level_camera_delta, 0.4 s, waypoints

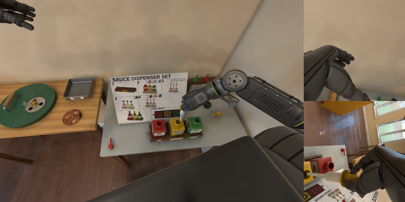R 141 468 289, -27 88 38, -81 0 -58, 5, tips 13 27 104, 14 52 105, 6 37 53, -9 36 47, -18 35 43. L -308 156 357, 73 58 35, 44 -2 -90, 81, tips 13 10 103, 18 -89 104, 3 -89 105, -11 -90 102, -24 -88 86. Base. Head -20 56. Camera 767, 0 83 56, 100 0 0

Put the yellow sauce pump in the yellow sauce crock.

R498586497507500503495t502510497i500492498m500501499r500500500l500500500 L500500500 B500500500
